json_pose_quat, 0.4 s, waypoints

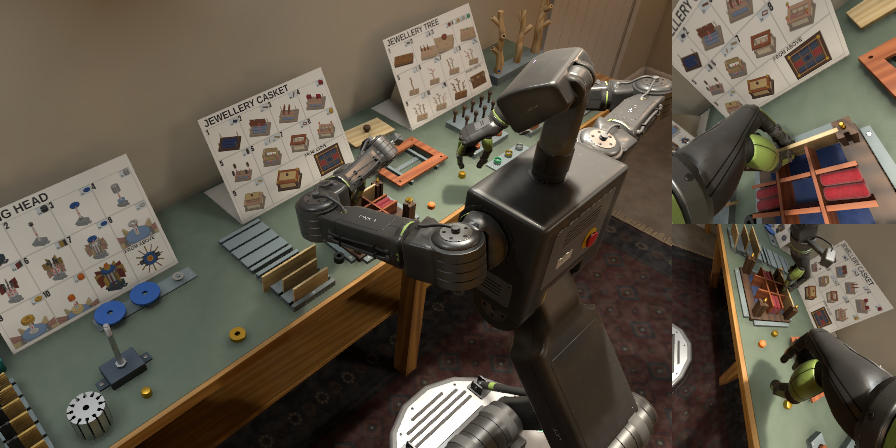R 373 -284 127, 2 1 -100, 65 76 2, 18, tips 15 24 124, 16 70 126, 6 43 74, -10 40 66, -22 39 59. L 541 -2 68, -4 -1 -100, -98 -18 4, 3, tips 14 -34 125, 23 -50 126, 6 -54 125, -10 -41 63, -22 -39 58. Base. Camera -391 886 1125, 56 -50 -67, -67 -74 -1
{"right": {"position": [0.373, -0.284, 0.127], "rotation": [0.007, 0.347, 0.938, 0.006], "gripper": 0.018, "thumb": [0.015, 0.024, 0.124], "index": [0.016, 0.070, 0.126], "middle": [0.006, 0.043, 0.074], "ring": [-0.010, 0.040, 0.066], "little": [-0.022, 0.039, 0.059]}, "left": {"position": [0.541, -0.002, 0.068], "rotation": [0.019, 0.769, -0.639, -0.012], "gripper": 0.003, "thumb": [0.014, -0.034, 0.125], "index": [0.023, -0.050, 0.126], "middle": [0.006, -0.054, 0.125], "ring": [-0.010, -0.041, 0.063], "little": [-0.022, -0.039, 0.058]}, "base": [0.000, 0.000, 0.000]}

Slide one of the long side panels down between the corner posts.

{"right": {"middle": [0.006, 0.044, 0.074], "ring": [-0.010, 0.041, 0.066], "little": [-0.021, 0.039, 0.059]}, "left": {"position": [0.541, -0.002, 0.067], "rotation": [0.019, 0.769, -0.638, -0.010], "gripper": 0.002, "thumb": [0.014, -0.033, 0.125], "index": [0.024, -0.052, 0.125], "middle": [0.006, -0.055, 0.125], "ring": [-0.010, -0.041, 0.064], "little": [-0.021, -0.039, 0.058]}}
